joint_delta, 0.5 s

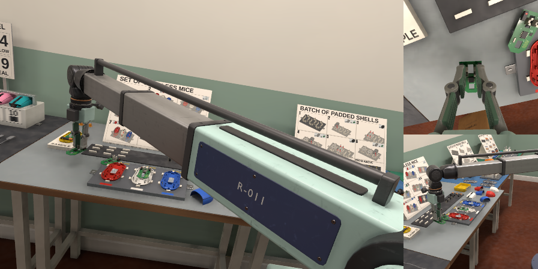R joints 47 90 226 224 0 -90 60, 675 -663 872, 0 0 -100, -96 29 0, 15. Torso joints 613. Camera 290 207 1275, -2 -94 -33, -99 -3 16

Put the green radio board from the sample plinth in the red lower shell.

R556497450450498502285491
